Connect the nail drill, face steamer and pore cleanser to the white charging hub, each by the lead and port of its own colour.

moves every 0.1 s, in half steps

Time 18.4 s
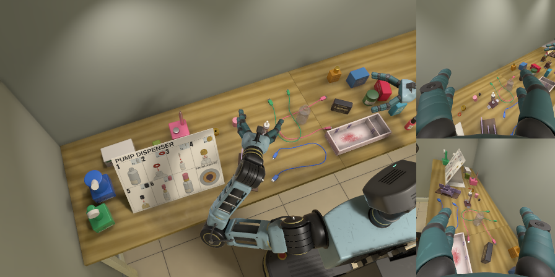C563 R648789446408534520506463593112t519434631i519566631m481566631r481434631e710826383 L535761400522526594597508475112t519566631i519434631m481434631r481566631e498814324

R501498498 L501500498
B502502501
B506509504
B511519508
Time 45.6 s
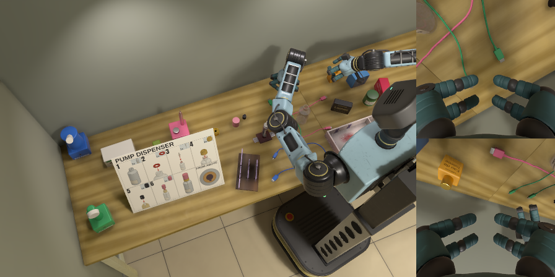C563 R626825502454577545432502427024t519480609i519520609m481520609r481480609e727775471 L577852495491600499402491517020t519518609i519482609m481482609r481518609e562806422

L565532495497430481500e537502509
L550526495497446486500
L535516495498462488500
L519508495499478493500
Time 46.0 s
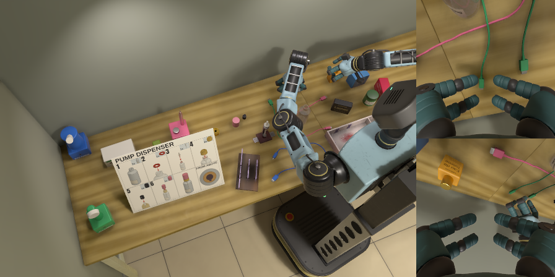C563 R626825502454577545432502427024t519480609i519520609m481520609r481480609e727775471 L584856495498600496401498489020t519518609i519482609m481482609r481518609e567806423

hold
hold
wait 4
L497498497
R498498495 L496498494
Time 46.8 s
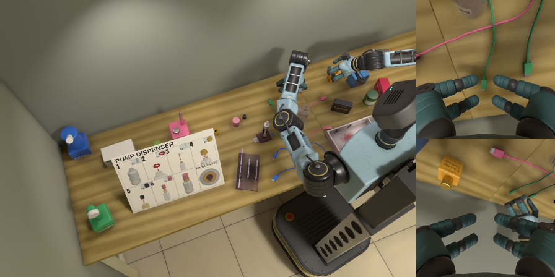C563 R626825502454577545432502427024t519480609i519520609m481520609r481480609e727776471 L586857495500600496401500485020t519518609i519482609m481482609r481518609e568806423

hold
hold
hold
hold
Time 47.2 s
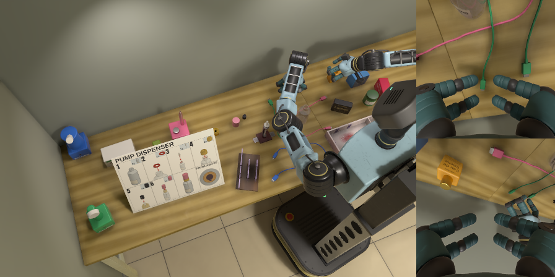C563 R626825502454577545432502427024t519480609i519520609m481520609r481480609e727775471 L585857495500600496401500485020t519518609i519482609m481482609r481518609e567807422

L501510498
L502524496500504500500
L503544497500506500500
L504556495500510500500
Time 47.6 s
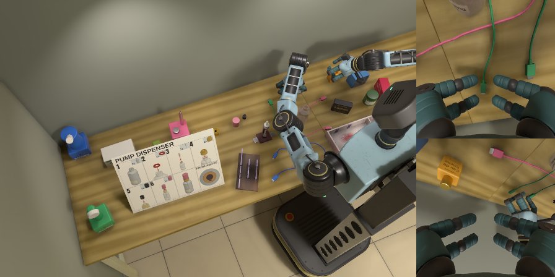C563 R626825502454577545432502427024t519480609i519520609m481520609r481480609e727775471 L586861495500600495401500487020t519518609i519482609m481482609r481518609e568808422

L503556497
L503548497500506500500
L502536496
L502528496
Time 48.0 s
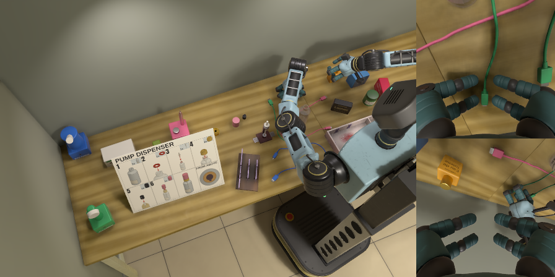C563 R626825502454577545432502427024t519480609i519520609m481520609r481480609e727775471 L586869495500600495400500490020t519518609i519482609m481482609r481518609e570809422

hold
hold
L499502497
hold
Lt500495500i500505500m500505500r500495500
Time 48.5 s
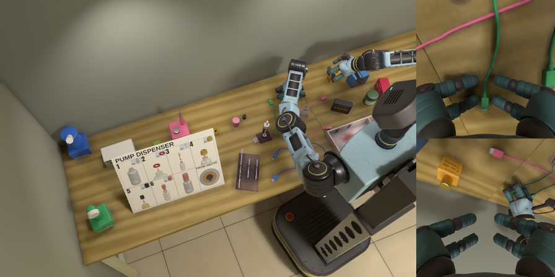C563 R626825502454577545432502427024t519480609i519520609m481520609r481480609e727775471 L586870495500600495400500490020t519518609i519482609m481482609r481518609e571810422

hold
Lt500495500
Lt500495500i500505500m500505500r500495500
Lt500495500i500505500m500505500r500495500
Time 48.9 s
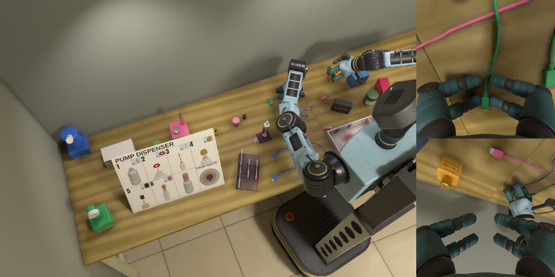C563 R626825502454577545432502427024t519480609i519520609m481520609r481480609e727775471 L586870495500600495400500490009t519512609i519487609m481487609r481513609e571810422

Lt500495500i500505500m500499500r500501500
Lt500495500i500505500r500501500
Lt500495500i500505500
Lt500495500i500505500
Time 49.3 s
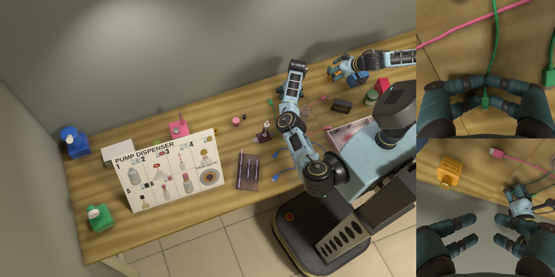C563 R626825502454577545432502427024t519480609i519520609m481520609r481480609e727775471 L586870495500600495400500490000t519506609i519493609m481486609r481513609e571810422

Lt500495500i500505500
Lt500495499i500506499
Lt500495499
Lt500498498i500503498m500501500r500499500
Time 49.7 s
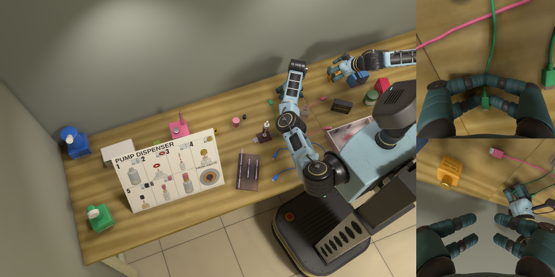C563 R626825502454577545432502427024t519480609i519520609m481520609r481480609e727775471 L586870495500600495400500490000t519505611i519493611m481486609r481513609e571810422

Lt500496496i500506495m500504498r500496497
Lm500505498r500495497
Li500507495
hold
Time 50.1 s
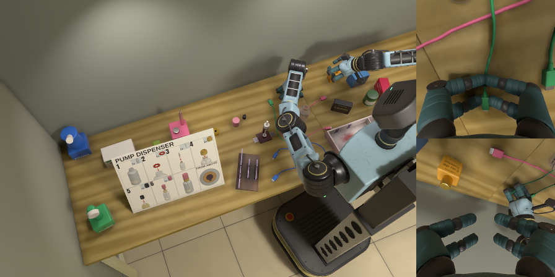C563 R626825502454577545432502427024t519480609i519520609m481520609r481480609e727775471 L586870495500600495400500490000t519505610i519493611m481487608r481512608e571810422

L500496496i500506495
L500492496t500500498i500502497m500503499r500497499
L499484497t500504499i500498498m500503500r500498500
L499478497t500505500i500497499r500498501
L499466497t500504500r500497500
